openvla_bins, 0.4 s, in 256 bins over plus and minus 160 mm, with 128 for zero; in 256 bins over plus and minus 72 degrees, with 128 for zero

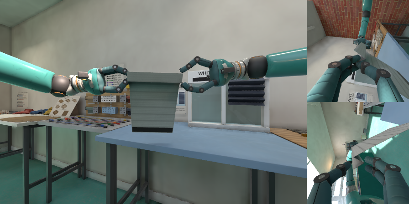R 107 -82 389, -99 13 3, 13 99 7, 32, tips 0 -25 145, 12 24 147, -12 24 146. L -84 -84 401, 99 -13 1, 13 99 -3, 0, tips 0 3 144, 12 -2 146, -12 -2 145. Base. Head 0 0. Camera 984, 0 -100 0

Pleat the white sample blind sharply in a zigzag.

140 133 141 98 129 135 65 128 128 128 128 128 128 128 128 128 128 128 128 128 128 128 0 128 128 128 128 128 128 128 128 128 128 128 128 128 128
